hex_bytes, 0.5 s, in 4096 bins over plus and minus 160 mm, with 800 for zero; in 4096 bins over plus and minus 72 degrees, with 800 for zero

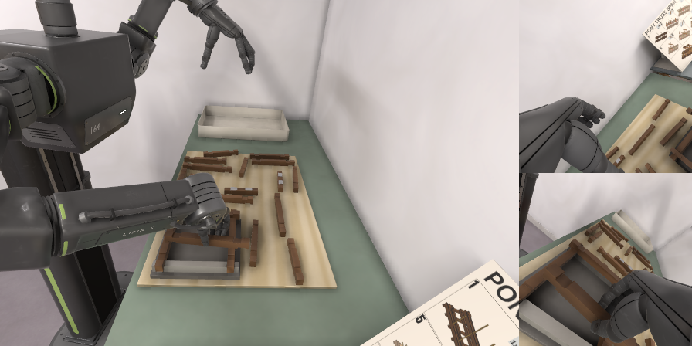R -82 453 459, 1 100 0, 2 0 100, 13, tips 13 26 105, 18 52 106, 3 52 105, -11 50 103, -23 47 92. L -64 128 650, 0 100 0, -99 0 13, 81, tips 13 10 103, 18 -89 104, 3 -90 105, -11 -90 102, -24 -88 86. Base. Camera 556, 4 52 85, 100 -8 0

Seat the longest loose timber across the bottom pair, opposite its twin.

8697C78C57FF8037ACFFF800800800800800800800800800800800800800800800800800800800800800000800800800800800800800800800800800800800800800800800800
